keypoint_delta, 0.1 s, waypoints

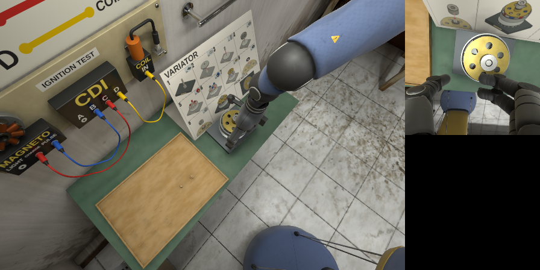R 163 657 293, 0 100 -1, 65 1 76, 59, tips 0 -61 178, 15 21 158, -15 20 158. Base. Camera 750, 3 92 39, 100 -4 0

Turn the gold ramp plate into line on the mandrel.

R500499499527501482473500522t500500500i500500500m500500500 B500500500
